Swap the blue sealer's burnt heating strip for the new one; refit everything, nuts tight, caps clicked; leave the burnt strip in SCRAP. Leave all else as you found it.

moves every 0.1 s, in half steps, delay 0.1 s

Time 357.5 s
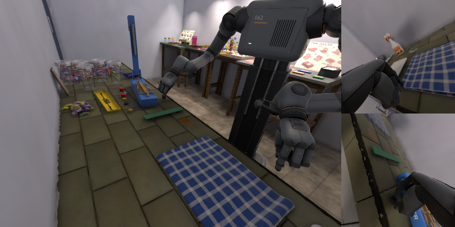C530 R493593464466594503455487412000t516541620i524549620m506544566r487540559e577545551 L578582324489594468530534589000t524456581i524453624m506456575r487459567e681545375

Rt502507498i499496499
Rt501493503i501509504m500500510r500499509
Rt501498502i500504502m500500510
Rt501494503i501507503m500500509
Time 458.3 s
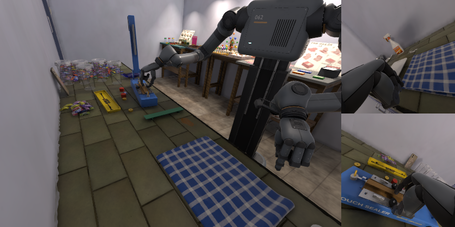C530 R467581472484599494403483484018t513521624i525567625m506544575r487540567e561545545 L578582324489594468531534589000t524456581i524453624m506456575r487459567e681545375

R511508543
R483508571
R464500549
R464494506
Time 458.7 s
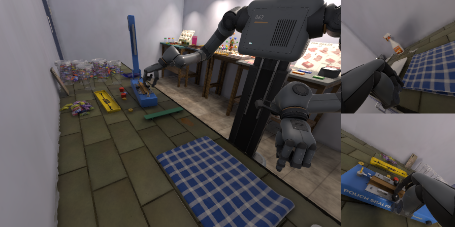C530 R469583479484598494403483484015t517525624i525568625m506544575r487540567e565543549 L578582324489594468530534589000t524456581i524453624m506456575r487459567e681545375

R489490455
R519498428
R536504451e503514486
R536508492
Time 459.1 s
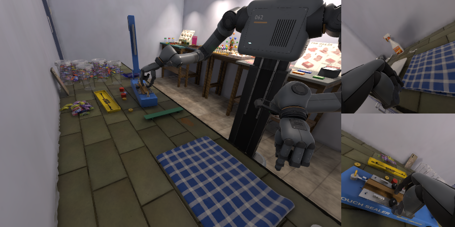C530 R468581470484598493403483484016t515523624i525567625m506544575r487540567e561546544 L578582324489594468531534589000t524456581i524453624m506456575r487459567e681545375

R511508545
R483508571
R464500549
R464494506
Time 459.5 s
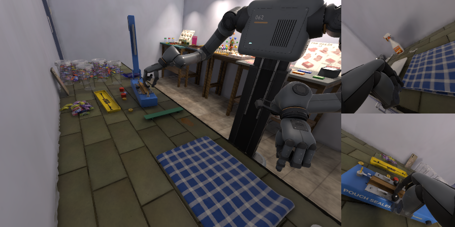C530 R469583479484598494403483484015t517525624i525568625m506544575r487540567e564543549 L578582324489594468530534589000t524456581i524453624m506456575r487459567e681545375

R489490455
R519498428e480518467
R538504450
R538508487
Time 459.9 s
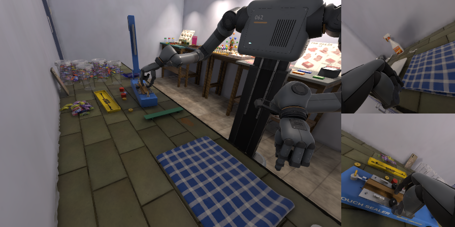C530 R468581470484598493403483484016t515523624i525567625m506544575r487540567e561545544 L578582324489594468531534589000t524456581i524453624m506456575r487459567e681545375

R526508507
R511508506
hold
hold
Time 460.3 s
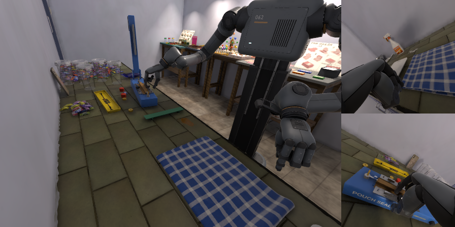C530 R473583471484598493403483485015t517525624i525568625m506544575r487540567e564546545 L578582324489594468530534589000t524456581i524453624m506456575r487459567e681545375

R485500538
R472498569
R464494551
R465492505
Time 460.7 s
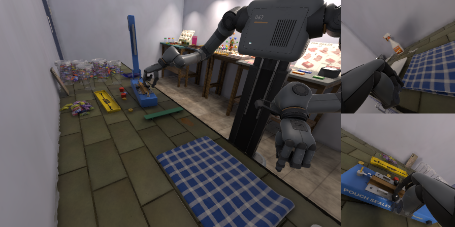C530 R469583479484598494403483484015t517525624i525568625m506544575r487540567e564543549 L578582323489594468530534589000t524456581i524453624m506456575r487459567e681545375

R490492454
R519498428e479518470
R536504449
R531508492
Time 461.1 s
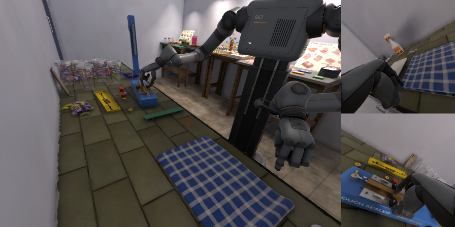C530 R468581472484599494403483485017t514522624i525567625m506544575r487540567e561545545 L578582324489594468531534589000t524456581i524453624m506456575r487459567e681545375

R509508544
R483508571
R479500534
R492494486
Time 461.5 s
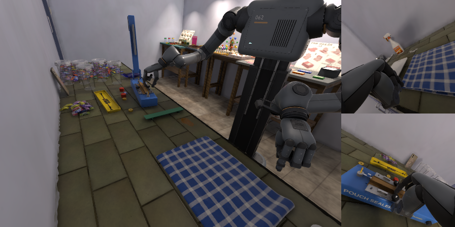C530 R469583478484598494403483484015t517525624i525568625m506544575r487540567e564543549 L578582324489594468530534589000t524456581i524453624m506456575r487459567e681545375

R499492470
hold
hold
hold
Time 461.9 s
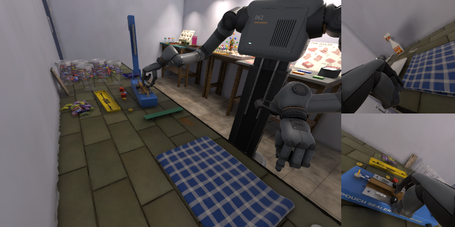C530 R468581474484598494403483484014t517525624i525567625m506544575r487540567e562544547 L578583323489594468530534589000t524456581i524453624m506456575r487459567e681545375

hold
hold
hold
hold
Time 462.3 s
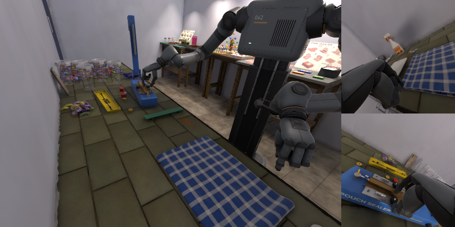C530 R468581474484598494403483485014t517525624i525567625m506544575r487540567e562544547 L578582324489594468530534589000t524456581i524453624m506456575r487459567e681545375

R517504484
R528508478500498500500
R508508514e510492515
R479502556e508476531
